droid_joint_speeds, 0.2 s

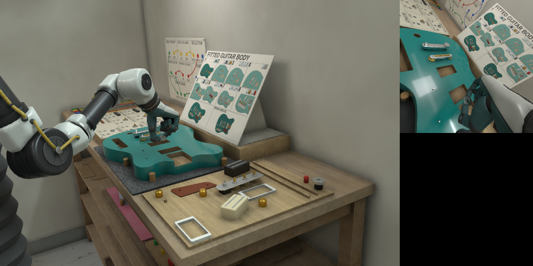R joints 11 14 100 7 -75 12, 502 -321 934, 0 0 -100, 99 -17 0, 9, tips 18 30 106, 18 63 108, 7 45 63, -10 42 56, -22 42 51. Torso joints 457. Base. Camera -400 -835 1272, 88 38 -30, 38 -92 -7

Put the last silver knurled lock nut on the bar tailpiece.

[0.36, -0.29, -0.33, 0.17, -0.01, -0.78, 1.00, 0.000, 0.000, 0.000, 0.000, 0.000, 0.000, 0.000, 0.000, 0.000, 0.000, 0.000, 0.000, 0.000, 0.000, 0.000, 0.000, 0.000, 0.000, 0.00]
